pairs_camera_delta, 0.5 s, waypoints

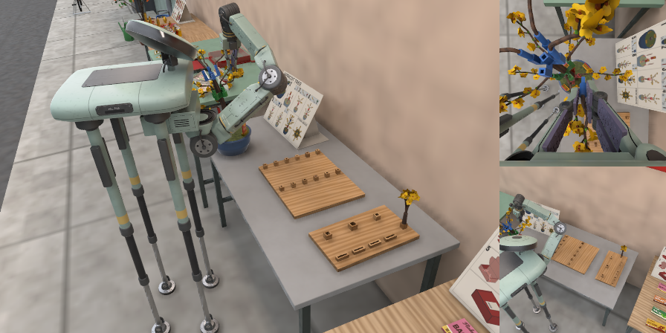R -85 -473 1795, -1 63 78, 94 -27 23, 12. Base. Camera 1070, -8 -83 -56

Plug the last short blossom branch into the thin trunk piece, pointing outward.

position x=-34 y=+1 z=-2 rotation rx=-0.2 ry=+0.0 rz=+0.6 grip=-12 | base forward=+0 left=+0 turn_left=+0.0
